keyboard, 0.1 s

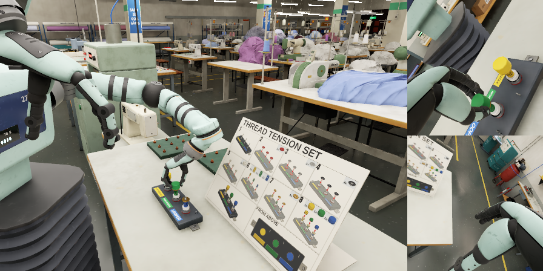R -154 112 292, 0 100 0, 99 0 -15, 81, tips 13 -10 103, 18 89 104, 3 90 105. L -92 455 742, -2 100 -1, 99 3 16, 18, tips 14 -24 104, 20 -54 105, 6 -56 105. Base. Camera 1336, 0 37 93, 100 1 0

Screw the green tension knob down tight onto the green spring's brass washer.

L> x15 thumb 0 9 4 index 0 -5 2 middle 0 -5 2
